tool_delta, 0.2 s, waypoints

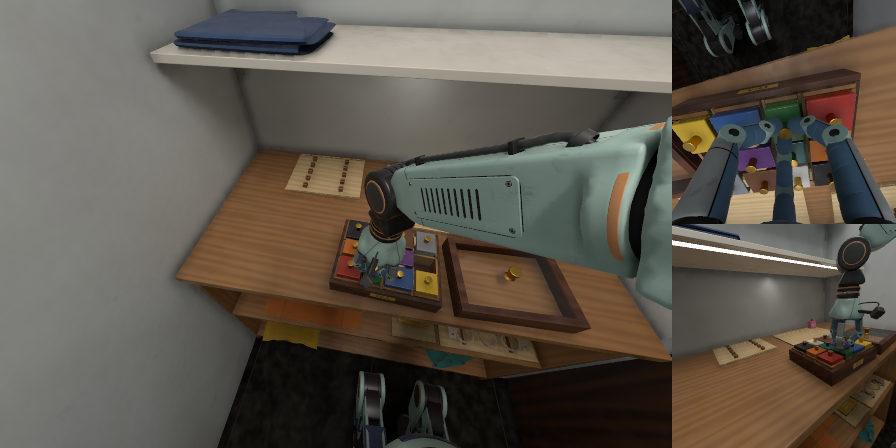R 92 475 247, 1 100 1, -58 -1 81, 8, tips 0 -11 145, 11 7 145, -11 7 146. Base. Camera 560, 0 78 62, 100 0 0

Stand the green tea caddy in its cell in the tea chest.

R500500505500500500492t500508496i488495494m513495493 B500500500
